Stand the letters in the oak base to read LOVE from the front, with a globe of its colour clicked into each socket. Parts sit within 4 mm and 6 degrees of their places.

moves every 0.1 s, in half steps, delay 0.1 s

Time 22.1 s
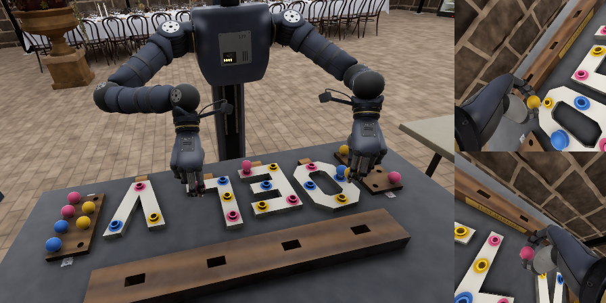C535 R479608367499600500509500400026t515526624i524567625m506567625r490543557l478541552e407571430 L577610378500600500517500598026t515475624i523434625m506434625r490459560l479460555e612581474

R578526488500484500500 L493528495497498500500t501490498i500505499m500503499r500499498l500500499
R554536491500488500500t501508498i499495499m500496499r500500499 L500522500l500499498
R526540495499494499500t501510498 L499514501t501492498r500500497
R504532499499498499500l500501499 L499510501t501494499i499504499r500500498l500499498
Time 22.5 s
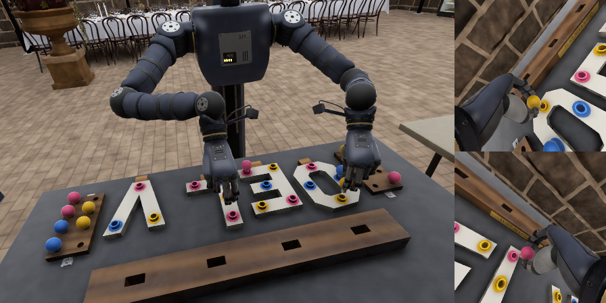C535 R497613364499600500521500402026t515527624i524567625m506567625r490543557l478541552e420574425 L575617377500600499515501599025t515474624i524434625m506434625r490458560l478460554e610584473

R499520501 L499506501t500495499m500502499r500500499l501500500
R499510501t501509498 Lt500496499i499503499r500500501
Rt501508498 Lm500501500r500500502l500501502
R500500500t501507498i500496499m500497499 L500500500l500501502
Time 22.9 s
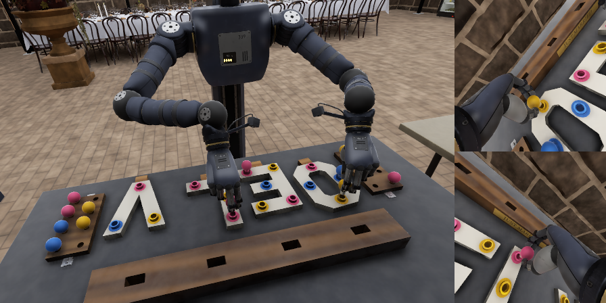C535 R497618364500600500522500402025t515527624i523567625m506567625r490543556l478542551e420576426 L575618377500600499515500599025t515474624i524434625m506434625r490458558l479459553e610585474

Rt500506498 L500500500t501493499i500504499m500502499
Rl500499501 Lt501492499i500505499m500504499r499500499l500500499
R500504500t501508498i499495499m500496499 L500504500l500499498
R500514500t501512497i499494498m500495498 L501514501503500500500i499505499m500503499r500499498
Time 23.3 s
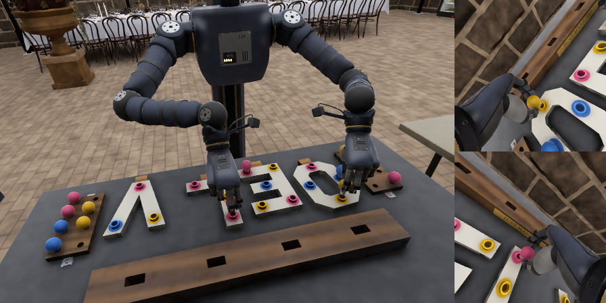C535 R497618364500600500522500402026t515527624i524567625m506567625r490543556l478542551e420576426 L575618377500600499515501599025t514474624i524434625m506434625r490458560l478460554e610585474

R500520500t502514497i499493499m500494498l501500500 L499518501t501494499i499504499m500502499
R500518500 L499518501t501495499i499503499r500500501l501500500
R500514500t502514496i499493498m500494498 L500514500t501496499m500501500l501501501
R500512503t501508499i499495499m500496499r500501499l500501499 L500510500t501497499i500502500r500501502l501501502
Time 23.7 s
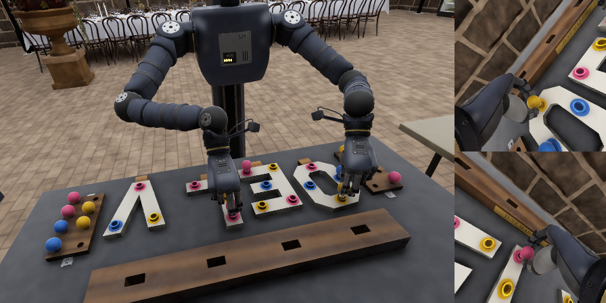C535 R497622364500600500522500402025t515527624i524567626m506567625r490543556l478541551e420578427 L575622377500600501515499599025t515474624i524434625m506434625r490458558l478459553e609586474

Rt500506499i499496499m500497499 L500508500r500501503l500501503
R500502500t500505499m500498499r500500501l500500501 Lt500497500m500501500
Rt500504499i499498499 Ll500500502
Rt501503499m500499499r500499502l501499502 Lt500498500r500500501
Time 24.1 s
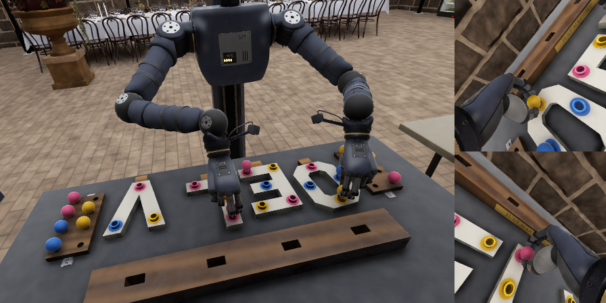C535 R497624364500600500522500402026t515527624i524567625m506567625r490543556l478542551e420579427 L575624377500600501515499599026t515475624i524433626m506434626r490459562l478460556e609586474

Rt501504499m500499500r500499502l501499502 Lr500500501
R500504500t501512497i499494499m500495499r500499503l501499502 L499502501t501489497i499506498m500504498
R500512500t502524493i499488497m499490497r500499501 L499508501499500501500t502477493i498511497m500510496r500500499l501500499
R499520501t504535486i498482494m499484493r500500499l500500499e500500500 L500518500t504466487i497517494m499515493r500500497l500500498
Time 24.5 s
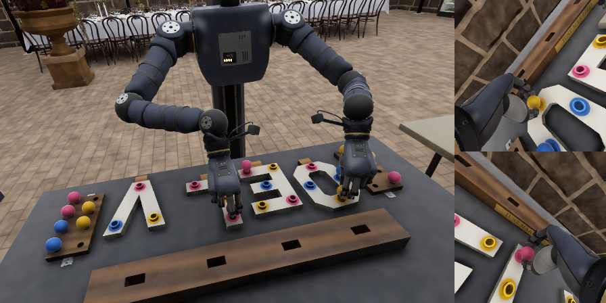C535 R497624364500600500522500402026t515526624i523567625m506567625r490542559l479541553e421579427 L575624377500600501515499599025t515474625i524434626m506434625r490459563l478460557e609586474

R499528501503500500500t504537484i498481494m499483493r500501498l500501498 L501528501t505461483i497520493m499518492
R499538499t505540481i497479492m500481491r500501498 L500538500t506461482i497521492r500500497l500499498
R499546499t506543478i496477491m500479491r500501498 L501546499m499518492r500499497l501499498
R499548499t506543477l500501499 L501550499t506462483l501499498
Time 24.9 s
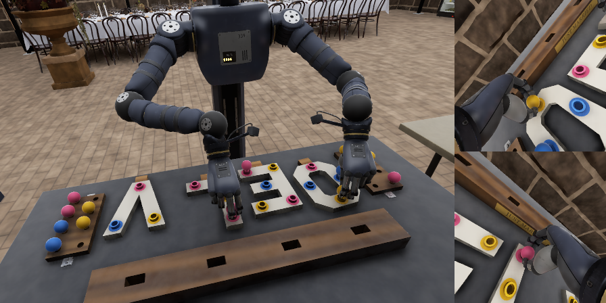C535 R497625364501600499522499402022t515529624i524566625m505566624r490542558l478541552e421579427 L575624377500600498515502599022t514472624i523434625m506435624r490459560l478460554e608587475

Rt505541479i497478492m499480492 Lt506464484i498519493m499517493r500499498l500499498
Rt505539481i497479492m499481492 Lt506466486i498519494r500499498l500499498
Rt505537483i497480493m500482493r500500499 Lt506467487i498518494m500515494
R500546497t505536484i497481493m500483493 Lt505468487i498517494
R500536497t504531488i498483495m500486495 L501536499t505473491i498514496m501512496r499499499
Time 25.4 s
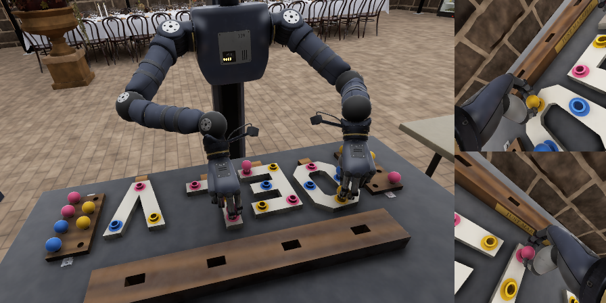C535 R497625364501600498522498403023t515529623i524566625m506566624r490543556l478542551e421579427 L575625377500600497515503599022t513472623i523434625m505435624r490458556l478458551e608588475

R500516497t503528490i498485496m500487496 L501514499t504477493i499512497m501511497
R500500497t503525491i498487496m501488496 L501500499t504479494m500510497
R499492499t503524492i498488497m501489497 L500490500503500500500t503481495i499511497m499509497
R500486500t502522493i498490497m500491497 L499486501t502483495i499509497m499507497
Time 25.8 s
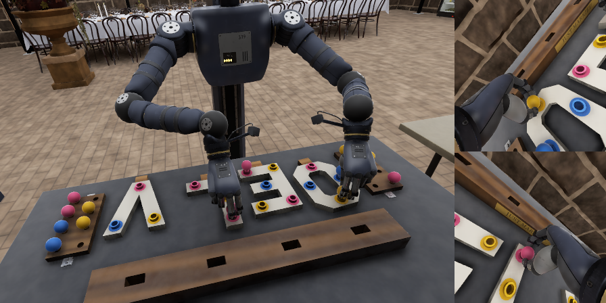C535 R497625364500600501522501402023t515528624i524566625m506566624r490543556l478542551e421579427 L575624377500600500515500599023t514473624i524434625m506435625r490457556l478458551e609587475

R499484501t501518495i498492498m500493498 L500484500t502485496i499508498m500506498
Rt501512497i499494499m500496498 Lt502486496i499507498
Rt501512497i499495499 Lt502484496
L500498500i498508498
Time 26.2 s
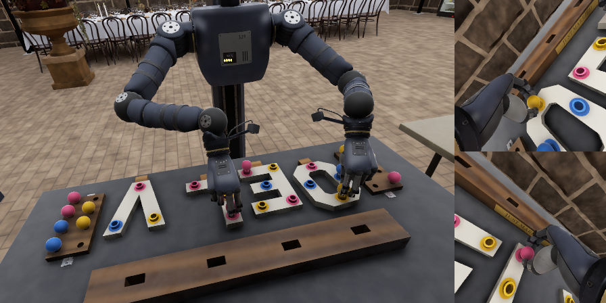C535 R497623364500600500522500402024t515527624i524566625m506566625r490543556l478542551e420578427 L575622377500600500515500599024t514474624i524434625m506435625r490457556l478458551e609586474

Rt501514496 Lt502482495m500507498
Rt501517495i499493498m500494498
Rt501518495i499492498
R500500500t501514496i499494498m500495498 L500500500t501487497i499506499m500505498
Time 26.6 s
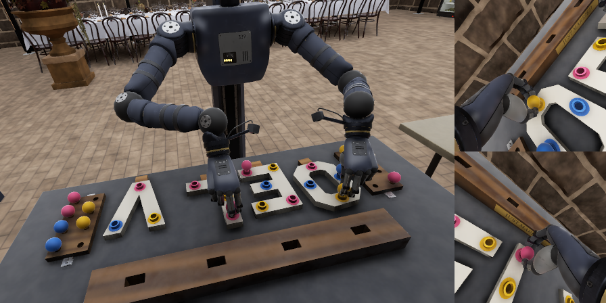C535 R497623364500600500522500402024t515527624i524566625m506566624r490543556l478542551e420578427 L575622377500600500515500599024t514473624i524434625m506435625r490457556l478458551e609586474

R500506500t500504499i499498500m500498500 L500506500t500496499i500502499m500502499
R501512501t500499500i500501500m500501500 L499512501t500501500i500499500m500499500
R501510501t500497500i500502500m500502500 Lt500502500i500498500m500498500
R499500501t500496500i500503500m500503500 Lt500503500i500497500m500497500
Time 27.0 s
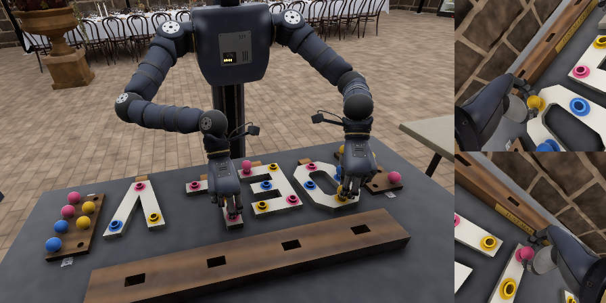C535 R497624364500600501522501403027t515526624i524568626m506568625r490543556l478542551e420578427 L575624377500600500515500599027t514475624i524433626m506434625r490457556l478458551e609587475

R499480501t500496500i500504500m500504500 L500490500t500504500i500496500m500496500
R492460500t500495500i499505500m500506500r500500503l501498503 L501482501t501505500i500494500m500494500r500502504l501502502
R466450493500504500500m500503500r500499504l500499503 L503474503m500495500r500501503l500501503
R437452487500510500500t500498500r500498507l500499504e456470505 L505470506t501502500r500502507l501502506e513484499
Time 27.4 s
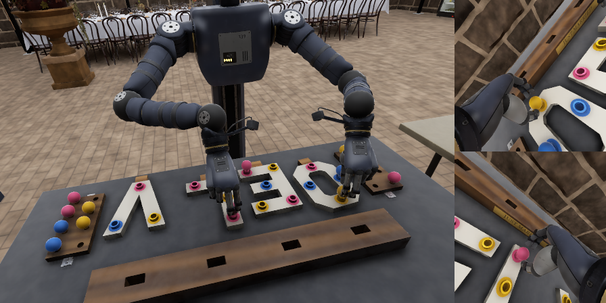C535 R496619364500600501522501402037t515521624i524573625m506573625r490543558l478541553e420577426 L575621377500600500515500599036t514479624i524428626m506428625r490458558l479459552e609586474

R414470484500512500500m501500500l500499502 L512466513r500500504l500501504
R403488480499512501500r500500503l501498504 L522468524
R399498479500512500500r500500502 L530478532500502500500r500500502l500500502
R399500479500512500500r500500502l501499503 L535488538r500500502
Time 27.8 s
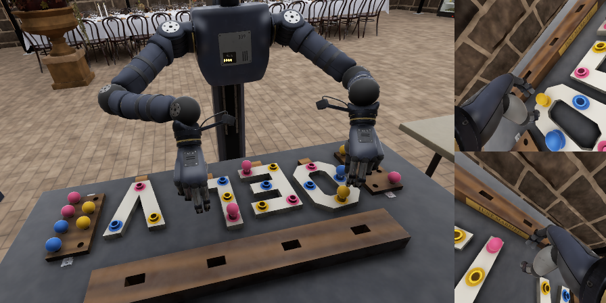C535 R479613360500600500514500401039t515520624i523574625m506573625r490541563l478540556e408572429 L578615380500600500515500599039t515480624i524426626m506426625r490459562l478460557e613583476

R400502480500510500500 L539496540501502499500r500500502
R399500479500510500500r500499501l500500501e451482529 L539500540r500500502l501500501
R399500479500512500500r500499501e455480528 L539500540
R399500479500512500500e459482527 L537500540500502500500r500501501l501500501
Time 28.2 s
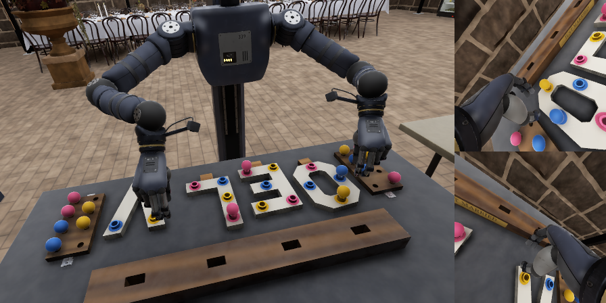C535 R454613355500600500505500400039t515520624i523574625m507573625r490540565l479539559e397569436 L587613389501600500516500599039t515480624i524426626m506426625r490459565l479461559e620581485

R400500480500512500500l500500501e464482525 L539500540r500501501
R399498479499512501500 L539502540
R399500479499512501500 L535506538501502501500
R399502479500512500500 L534514537
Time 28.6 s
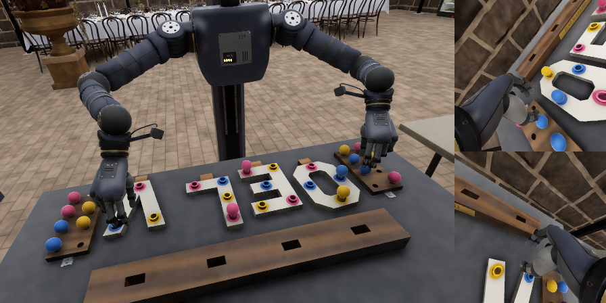C535 R432613351500600500496500400039t515520624i523574625m507573625r490540566l479539560e388565442 L596613398501600500517500598039t515480624i524426626m506426625r490460566l479461559e626579495

R399500479500512500500 L529522528
R399500479500512500500 L522530521
R400500480500512500500 L514532515
R400502480500512500500 L508532509
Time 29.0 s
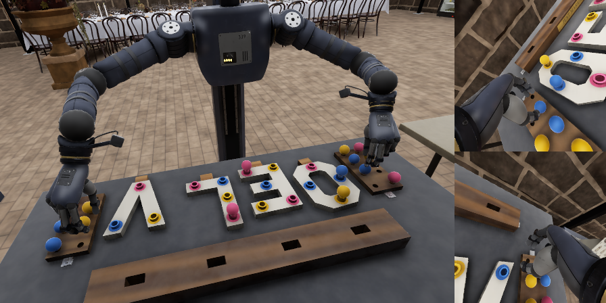C535 R412613347500600500487500401039t515520624i523574625m507573625r490540566l479539560e384563446 L601618404500600500518500598039t515480624i524426626m506426625r490460566l479461559e629578503

R402508479499512501500 L503528503
R409518481499510501500 L500526500
R435536486500506500500 L500522500
R462552491500504500500 L500516500
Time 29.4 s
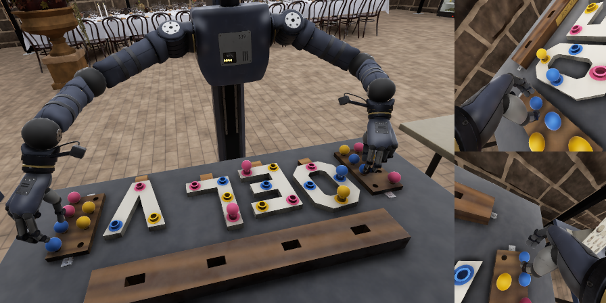C535 R389616343500600500478500402039t515520624i523574625m507573625r490540566l479539560e384563446 L602625405500600500518500598039t515480624i524426626m506426625r490460566l479461559e629579505

R483550496e509510492 L500512500
R494540500 L500508500
R500526500 L501506501
R500516500
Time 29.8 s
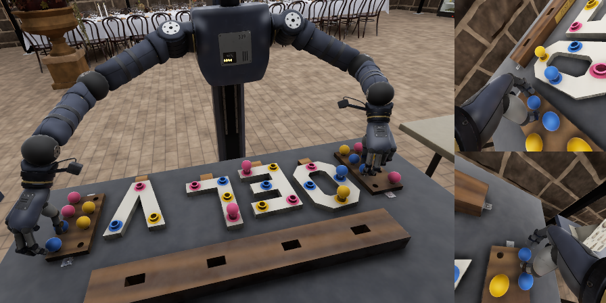C535 R385625342500600500477500403039t515520624i523574625m507573625r490540566l479539560e386566445 L602627405500600500518500598039t515480624i524426626m506426625r490460566l479461559e628580505

R500506500 L500502500
hold
hold
hold
R501502501 L500500500499502499500
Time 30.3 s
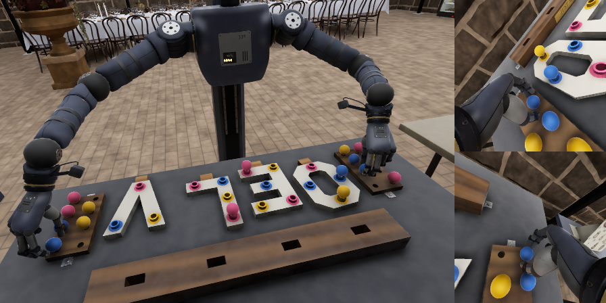C535 R385627342500600500477500403039t515520624i523574625m507573625r490540566l479539560e387567445 L602628405500600500518500598039t515480624i524426626m506426625r490460566l479461559e628581505

R501504501500502503500t500504500i500496500m500497500 L500502500t500496500i500505500m500504500
Rt500505500i500495500m500496500 L500502500t500495500i500506500m500505500
R500500500500500500500i500495500 Lt500495500i500506500m500505500
R500500500t500504500i500496500m500496500 Lt500496500m500504500
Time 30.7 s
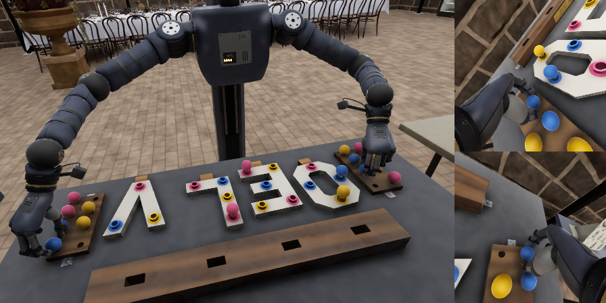C535 R385628342499600500477500403032t515523624i523570625m507570625r490540566l479539560e387567445 L602628405501600500519500598031t515477624i524431626m506430625r490460566l479461559e628581505

Rt500504500m500498500 Lt501492499i499505499m500504499r500500499
Rt501516496i499491498m499493498r500501498l500501498 Lt502481495i499510497m500509497r500500497l500500497
Rt503528490i498485495m499488495r500500497l501500497 Lt502476492i498513496m499511495
Rl501501497 Lt501481494i499510497m499509496r500500497
